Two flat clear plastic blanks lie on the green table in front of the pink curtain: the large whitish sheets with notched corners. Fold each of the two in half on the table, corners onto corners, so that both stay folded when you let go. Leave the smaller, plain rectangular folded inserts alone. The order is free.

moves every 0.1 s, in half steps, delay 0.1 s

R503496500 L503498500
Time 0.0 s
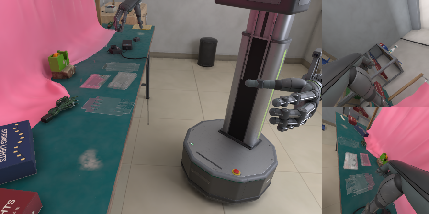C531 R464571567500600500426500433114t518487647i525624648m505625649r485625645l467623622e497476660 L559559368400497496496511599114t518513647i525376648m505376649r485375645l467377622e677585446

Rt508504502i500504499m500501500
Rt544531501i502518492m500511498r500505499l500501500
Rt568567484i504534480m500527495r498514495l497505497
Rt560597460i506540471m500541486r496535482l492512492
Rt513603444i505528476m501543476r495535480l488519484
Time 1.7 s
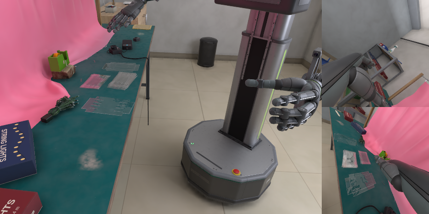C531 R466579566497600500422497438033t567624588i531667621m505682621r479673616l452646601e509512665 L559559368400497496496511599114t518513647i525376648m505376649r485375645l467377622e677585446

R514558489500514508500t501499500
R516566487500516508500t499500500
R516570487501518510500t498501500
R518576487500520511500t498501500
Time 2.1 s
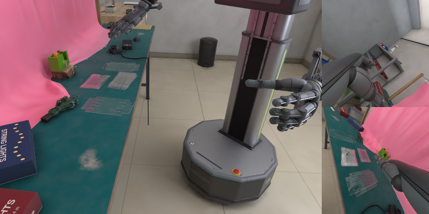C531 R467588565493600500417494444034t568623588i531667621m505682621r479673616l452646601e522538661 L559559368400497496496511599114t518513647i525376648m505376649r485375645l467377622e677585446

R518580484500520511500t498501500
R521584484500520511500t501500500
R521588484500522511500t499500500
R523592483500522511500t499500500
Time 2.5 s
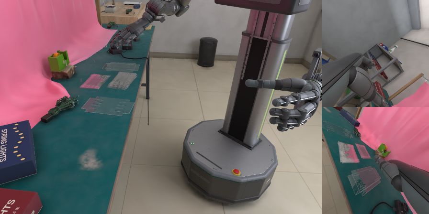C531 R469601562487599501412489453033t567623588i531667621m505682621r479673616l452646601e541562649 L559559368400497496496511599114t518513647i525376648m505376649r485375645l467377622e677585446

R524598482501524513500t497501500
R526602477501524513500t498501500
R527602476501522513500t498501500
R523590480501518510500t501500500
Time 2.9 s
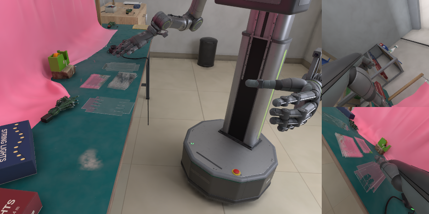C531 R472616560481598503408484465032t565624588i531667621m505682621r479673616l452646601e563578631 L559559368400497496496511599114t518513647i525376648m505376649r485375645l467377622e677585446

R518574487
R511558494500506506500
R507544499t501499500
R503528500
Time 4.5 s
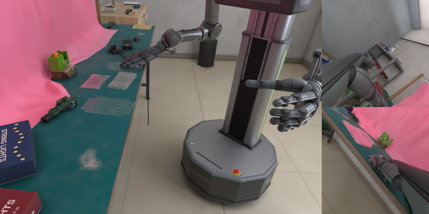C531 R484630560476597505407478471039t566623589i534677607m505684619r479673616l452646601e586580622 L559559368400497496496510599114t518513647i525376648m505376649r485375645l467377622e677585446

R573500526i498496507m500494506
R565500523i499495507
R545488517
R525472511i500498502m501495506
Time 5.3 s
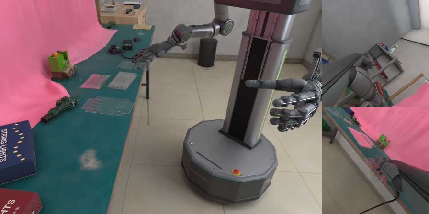C531 R495621563474597503407476472034t566623589i532671615m506679625r479673616l452646601e600575623 L559559368400497496496510599114t518513647i525376648m505376649r485375645l467377622e677585446

R514458494477504534500
R516464493473504538500
R516470493472504540500
R516474493473504538500m500500499
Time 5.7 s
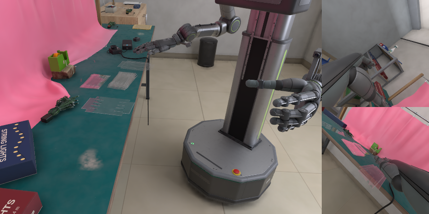C531 R496615562457590492413456478035t566623589i532671615m506682622r479673616l452646601e613570620 L560559368400497496496510599114t518513647i525376648m505376649r485375645l467377622e677585446

R514480492477504534500
R513484493482502527500
R510488493486500520500
R507490496487502516500
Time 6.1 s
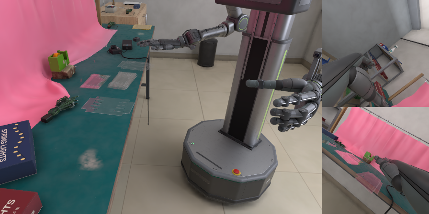C531 R498611560443580483421440486035t566623589i532671615m506682621r479673616l452646601e621568616 L560559368400497496496510599114t518513647i525376648m505376649r485375645l467377622e677585446

R506490497487502516500
R507492496487502516500
R507494496489502514500
R507492496489500514500
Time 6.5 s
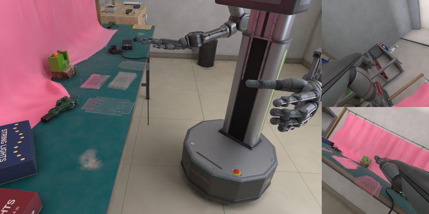C531 R498610559436574479426433491035t566623589i532671615m506682621r479673616l452646601e623567614 L560559368400497496496510599114t518513647i525376648m505376649r485375645l467377622e677585446

R506492497491500514500
R504492499491500514500
R506492497490502513500
R506492497489502514500
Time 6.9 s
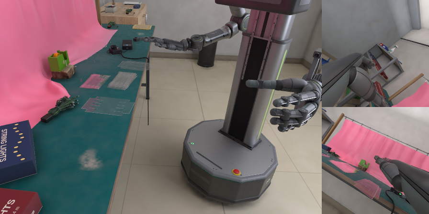C531 R499608559431568476431428494035t566623589i532671615m506682621r479673616l452646601e625566612 L560559368400497496496510599114t518513647i525376648m505376649r485375645l467377622e677585446

R508490494486502520500
R507486493484502524500
R509486492483500523500
R506488492486500517500
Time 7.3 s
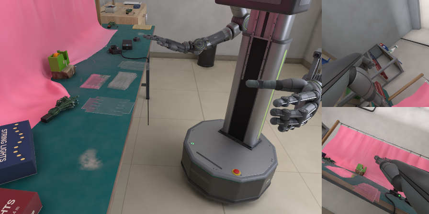C531 R499606558423558473439420501035t566623589i532671615m506682621r479673616l452646601e626567609 L560559368400497496496510599114t518513647i525376648m505376649r485375645l467377622e677585446

R504492496
hold
hold
hold
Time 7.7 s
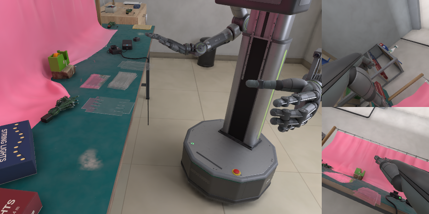C531 R500605557421554471443418504035t566623589i532671615m506682621r479673616l452646601e626567608 L560559368400497496496510599114t518513647i525376648m505376649r485375645l467377622e677585446

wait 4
R500498503
hold
hold
R500500503
hold
hold
Rt501500500i499499501
Rt514490505i496492509m499488512r500496505l500500501
Rt526461525i491479520m498435529r501467522l501489510
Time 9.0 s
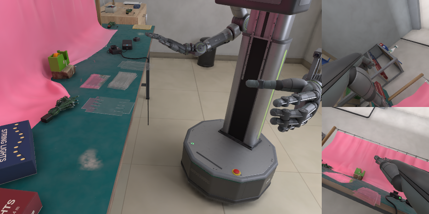C531 R500605557421554471443418504035t570622590i531669618m505680624r479672617l452646601e626567609 L560559368400497496496510599114t518513647i525376648m505376649r485375645l467377622e677585446

Rt515426546i489468525m500385503r505406519l510439522
Rt474400553i491469520m502392460r508384472l520406494
Rt429400535i495473514m504438440r507417440l518419461
Rt437436514r504469446l520464454
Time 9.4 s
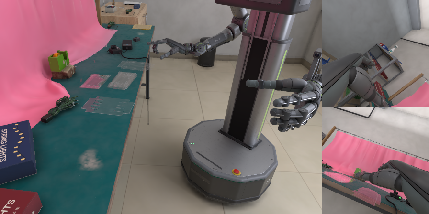C531 R500605557421554471443418504056t558520649i519632645m506555602r487551602l468551600e626567609 L560559368400497496496510599114t518513647i525376648m505376649r485375645l467377622e677585446

Rt462467498m501497487l508495475
Rt487489497m500499497r500500494l501500490
Rl499500496
Rm500500499l500500497
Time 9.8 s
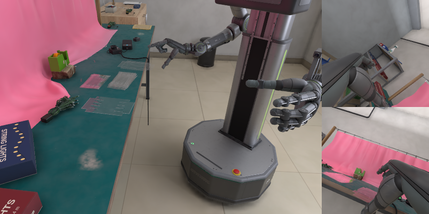C531 R500605557421554471443418504083t519487647i518624648m507552589r488548579l474547573e626567609 L560559368400497496496510599114t518513647i525376648m505376649r485375645l467377622e677585446

Rl501500498
Rt500501500i500495501
R497514497496500501500t500504501i500491501
R494534492492500503500t500507501i500489501
R490552484487500501500t500509501i500490500
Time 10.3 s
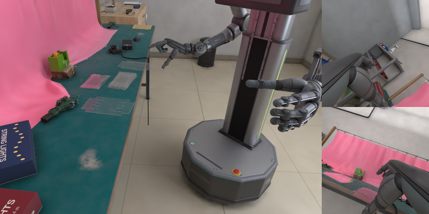C531 R500606557421553470443418504077t518489647i518617649m507552588r488548579l475547571e625568608 L560559368400497496496510599114t518513647i525376648m505376649r485375645l467377622e677585446

R487560482484500501500t499511500i499490500
R483554486486500503500t499511500i499490500
R476542490489500503500t500511500i500489500
R470526499493500501500t500511500i500489500
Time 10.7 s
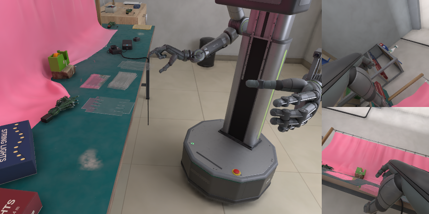C531 R498614554420550466444418511057t518503648i518603649m507552588r488548579l475547571e618573607 L560559368400497496496510599114t518513647i525376648m505376649r485375645l467377622e677585446

R466514503t500511500i500489500 L500498503
R466504508t500511500i500489500
R469500508t500510500i500489500
R479498507t500510500i500489500
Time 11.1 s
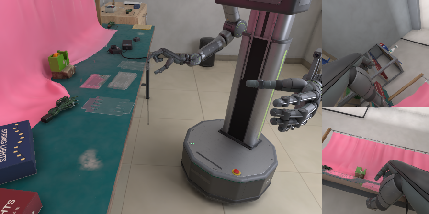C531 R492617554420549465444418513037t518516648i518589649m507552588r488548579l475547571e613575609 L559559368400497496496510599114t518513647i525376648m505376649r485375645l467377622e677585446

R487498504t500510500i500489500
Rt500510500i500495500
Rt500510500i500495500
Rt501505499i501493499r500500499
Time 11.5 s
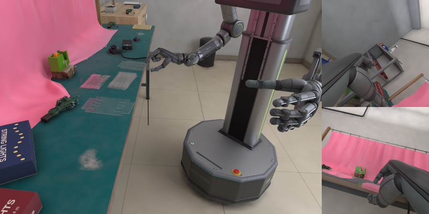C531 R490617554420549465444418512019t518528648i518579649m508552588r488548579l475547571e611576610 L559559368400497496496510599114t518513647i525376648m505376649r485375645l467377622e676585446

Rt500499500i500499500r501500500
Rt500501500i500499500
Rt500503500i500498500
Rt500505500i500496500r499500500
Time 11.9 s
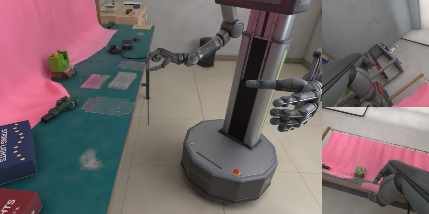C531 R490617554420549465444418512013t518532648i519575649m508552588r489548579l475547571e611576610 L559559368400497496496510599114t518513647i525376648m505376649r485375645l467377622e676585446

Rt500505500i500496500r499500500
Rt500504500i500496500
Rt500504500i500496500
Rt500504500i500496500
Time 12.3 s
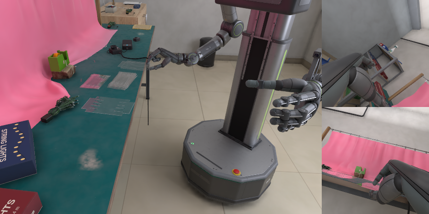C531 R490617554420549465444418512005t518538648i519570649m508552588r488548579l475547571e611576610 L559559368400497496496510599114t518513647i525376648m505376649r485375645l467377622e676585446

Rt500504500i501496500
Rt500504500i501495500
Rt500505500i501495500
Ri500495500
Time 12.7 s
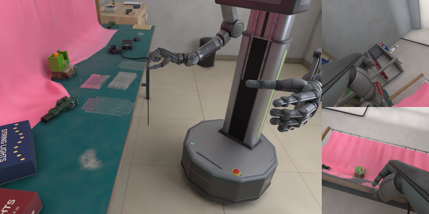C531 R490617554420549465444418512000t518543648i520565649m507552588r488548579l475547571e611576610 L559559368400497496496510599114t518513647i525376648m505376649r485375645l467377622e676585446

Rt499505500i500495500
Rt499505500i500495499
Rt500505500i501495499
Ri500497499
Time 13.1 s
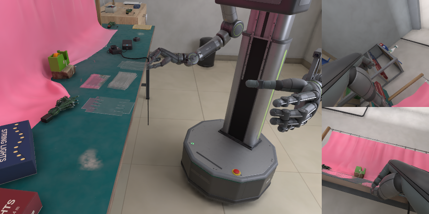C531 R490617554420549465444418512000t518545649i520562650m507552588r488548579l475547571e611576610 L559559368400497496496510599114t518513647i525376648m505376649r485375645l467377622e676585446

Rt501510497i502490497m500500497r500500497l500500497
Rm500500496l501500497
R500486503492498497500r500500496
R500466506480498494500m500500496r500500497l501501497
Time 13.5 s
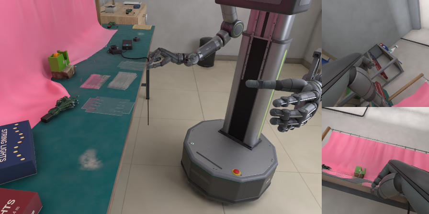C531 R490616554420549465444418513000t518545649i520562650m508552585r488548576l475547568e611576610 L559559368400497496496510599114t518513647i525376648m505376649r485375645l467377622e676585446

R493446507473496487500m500500496r500500497
R487434507472494480500m500500496r500500497l500500497
R484438504479494479500m500500496r500501497l500500497
R484448501486494480500m500500496r500501497
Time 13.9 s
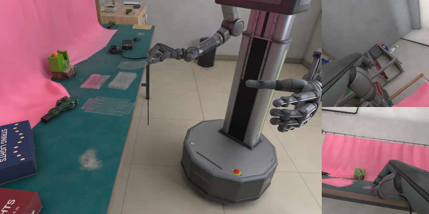C531 R489608555426550456437426522000t518545649i520562650m508552580r488548572l475547565e612573614 L560559368400497496496510599114t518513647i525376648m505376649r485375645l467377622e676585446

R486460500493494484500m500501497l500501498
R487466499497494486500r500501498
R487470499497494486500l500501499
R487470499497496486500r500502499l500501499
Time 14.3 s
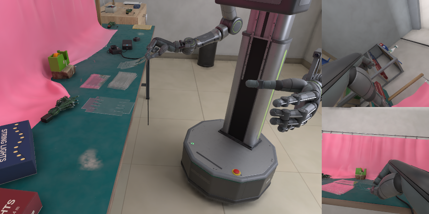C531 R487602554432555452430432522000t518546649i520562650m508553577r488549569l474548563e611572619 L559559368400497496496510599114t518513647i525376648m505376649r485375645l467377622e676585446

R486470500497496486500r499502499
R486470500497496486500
R484470499499496484500
R484470499499496484500
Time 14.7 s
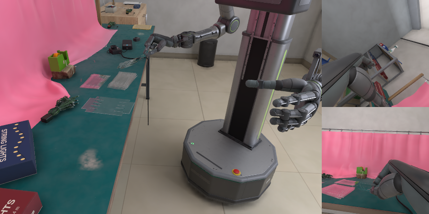C531 R485598554437560450424438522000t518546649i520562650m508553577r488551568l474549562e607572624 L559559368400497496496510599114t518513647i525376648m505376649r485375645l467377622e676585446

R484470499499496484500
R484472499499494484500
R482468499500494483500
R475462497500494477500
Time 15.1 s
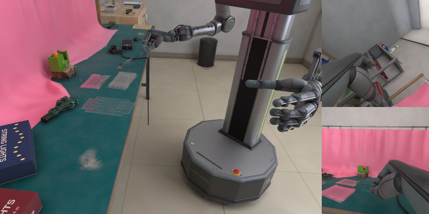C531 R482594554443564448419445520000t518546649i520562650m508553577r488551568l474549562e600571629 L559559368400497496496510599114t518513647i525376648m505376649r485375645l467377622e676585446

R466454494500494472500
R459448493499494467500
R455446491499492465500
R453444493500492463500
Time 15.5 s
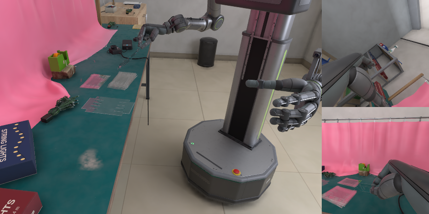C531 R477587552456572446411458518000t518546649i520562650m508553577r488551568l474549562e581570641 L559559368400497496496510599114t518513647i525376648m505376649r485375645l467377622e677585446

R452446491500492463500
R452450491501494462500
R449454491501496462500
R443460491501498459500
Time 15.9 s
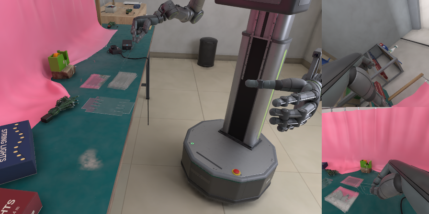C531 R470580551473579444404477514000t518546649i520562650m508553577r488551568l474549562e549560653 L559559368400497496496511599114t518513647i525376648m505376649r485375645l467377622e676585446

R438464491502498456500
R432468491502498453500
R429470491503500452500
R432476491503500452500
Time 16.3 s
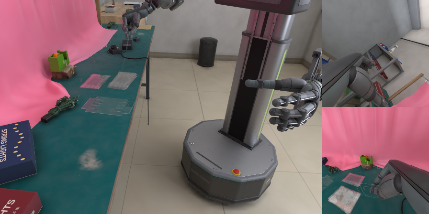C531 R460575549494583445401501513000t518546649i520562650m508553577r488551568l474549562e518540657 L559559368400497496496511599114t518513647i525376648m505376649r485375645l467377622e677585446

R434482490503500452500
R436492490503500452500
R438496491502500451500
R438502491502500451500
